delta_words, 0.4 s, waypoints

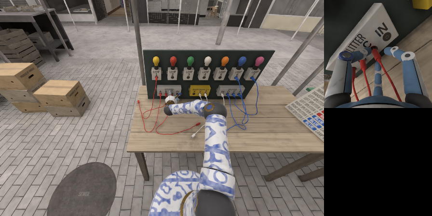R 84 675 789, 15 33 93, 29 89 -36, 37, tips 0 -26 147, 22 13 147, -25 15 147. Base. Head 0 46. Camera 774, 0 72 70, 100 0 0

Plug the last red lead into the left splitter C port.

R right 0 tipaway 1 close 3t500500500i500500500m503498500 E499500
